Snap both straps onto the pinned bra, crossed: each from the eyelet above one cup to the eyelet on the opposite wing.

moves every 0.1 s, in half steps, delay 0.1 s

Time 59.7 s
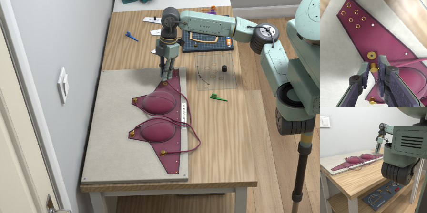C540 R474825679483598487565500424015e571785671

R501528506498500502500
R501516504
R500510500
R500508500
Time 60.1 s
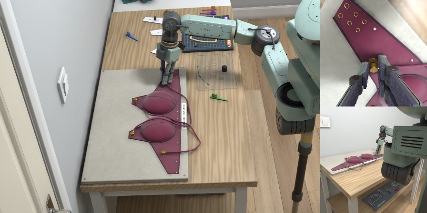C540 R474830680483597485564500424015e572788672

R500506498
hold
R500502500
R498502502
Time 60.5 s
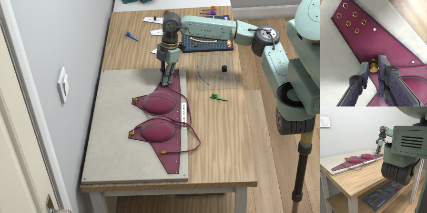C540 R474831680483597486564500424015e572788672

R500502502500500498500
R500502500503500495500
R502502500508500492500
R502504502511500488500
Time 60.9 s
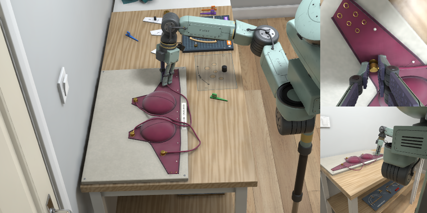C540 R474831680486598488565500424015e570786672

R503504505511500486500
R505504505511500486500
R503504503511500486500
R500504500511500488500
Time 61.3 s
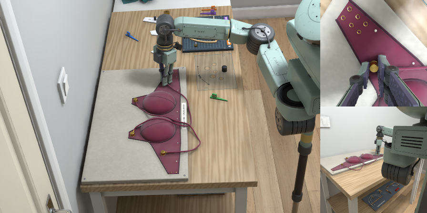C540 R474831680494600495565500424014e567784670

hold
hold
R502504500500500500493
hold
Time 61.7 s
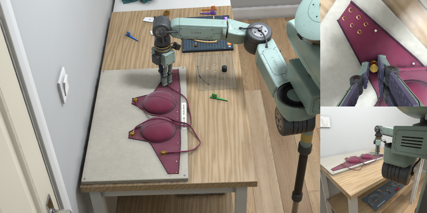C540 R474831680498600499565500424014e564782669

hold
hold
hold
hold
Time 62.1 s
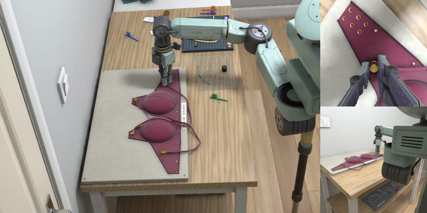C540 R474831680497600499565501424013e564782669

R502504500500500498500
R500510500501500496500
R500518500503500495500
R500524500
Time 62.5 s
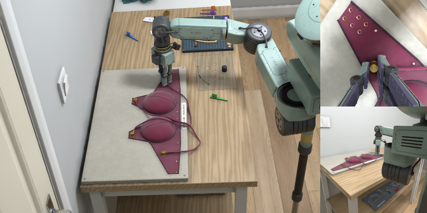C540 R474831680499600500565500424013e564782669

R500528500
R502528500
hold
R502518500
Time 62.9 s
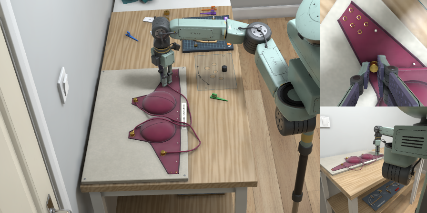C540 R474831680499600501565501424013e563781669

R500508500
R500502500
R500498500
R502496500
hold
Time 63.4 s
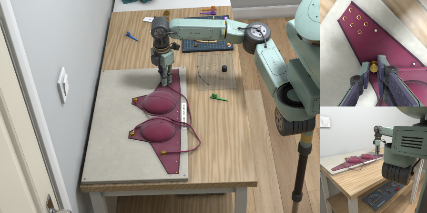C540 R474831680500600500565501424013e563781669

hold
R500498500498500500512
R500496500498500500540
R502474500500500500540
R506446499500500500540
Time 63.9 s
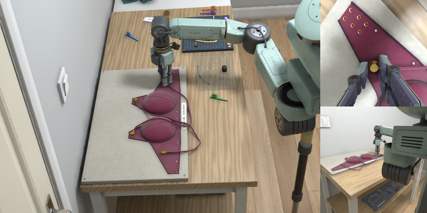C540 R474829680500600500565500424026e563780668

R516418500500500500534
R531404499
R546404498e526468493
R556410498e533484501
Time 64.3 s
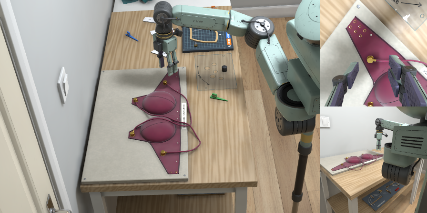C540 R480809680499600500565500424061e567772666

R551434499e530492503
R541454501e522498503
R522478501e510502502
Re500502502
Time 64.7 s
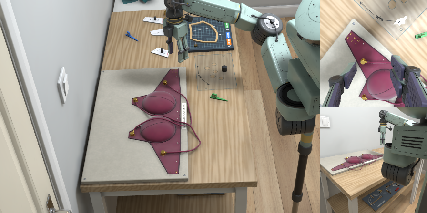C540 R489799680499600500565501424060e572771667

R500502500
hold
hold
hold
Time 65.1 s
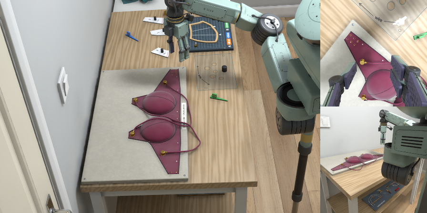C540 R489799679500600500565500424060e572771667

hold
hold
hold
hold
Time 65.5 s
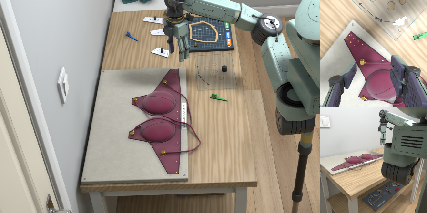C540 R489799679500600500565500424060e572771667

hold
hold
hold
hold
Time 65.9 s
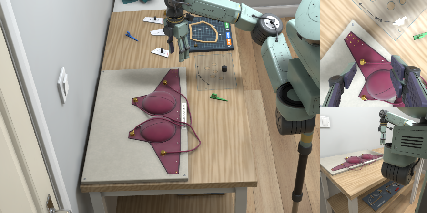C540 R489799680500600500565500424060e572771667

done
